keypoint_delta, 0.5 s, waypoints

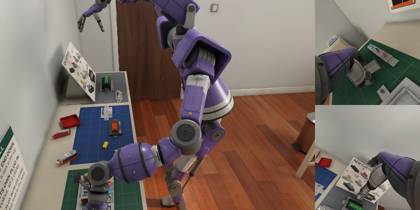R -351 344 1329, 0 100 0, -99 0 -17, 96, tips 15 -12 123, 21 106 124, 4 106 125, -13 107 122. L -179 763 405, 0 100 -4, 10 4 99, 8, tips 17 -29 106, 18 -61 108, 6 -44 73, -10 -40 65. Base. Camera 773, 2 52 85, 100 -4 0

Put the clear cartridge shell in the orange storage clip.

R500500500 L498452519499500491495500502t500497499i501504499m500500494r500500496 B500500500
